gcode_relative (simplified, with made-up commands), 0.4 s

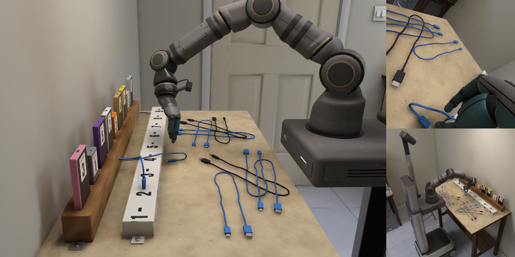R 499 -37 891, 4 1 -100, -19 98 0, 9, tips 13 24 104, 13 54 105, 5 37 61. Base. Camera 484 907 1243, -4 -94 -33, -100 4 1

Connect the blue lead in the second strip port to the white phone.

G91 G1 X0.3 Y0.1 Z-12.2 A0.0 B0.0 C0.0 S3.3
M100 (thumb) 0.0 2.7 -0.2
M100 (index) 0.3 -1.1 -0.1
M100 (middle) 0.0 0.5 -1.4
